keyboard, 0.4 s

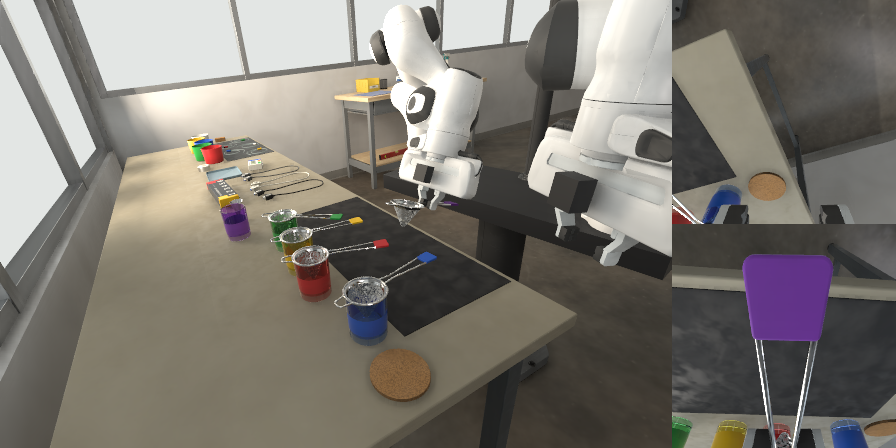R 179 313 707, -31 93 -19, 52 0 -85, 13. L 272 220 341, -10 99 -2, 14 0 -99, 42. Camera 430, -5 44 90, 99 10 0

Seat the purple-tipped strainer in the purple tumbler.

R> a15 r69 w17 i1 q1 l2 x13
